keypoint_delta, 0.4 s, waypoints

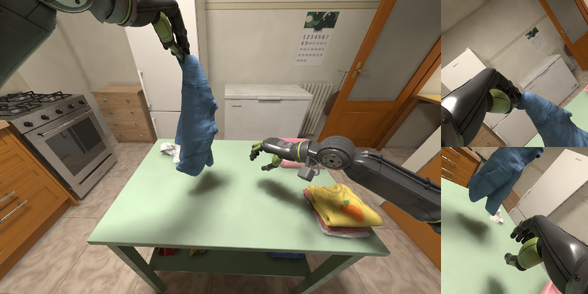R 136 349 392, -31 90 30, -66 -43 61, 35, tips 15 22 124, 21 72 125, 4 72 126, -12 72 122, -28 74 110. L -92 21 423, 23 79 57, -31 61 -73, 0, tips 14 -41 124, 22 -53 126, 4 -51 127, -12 -47 122, -28 -49 109. Base. Camera 1308, 0 58 81, 100 0 0

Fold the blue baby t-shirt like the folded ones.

R500500500503502497497498503t500500500i500500500m500500500r500500500l500500500 L500500500t507459476i497525488m500514492r500500500l500500500
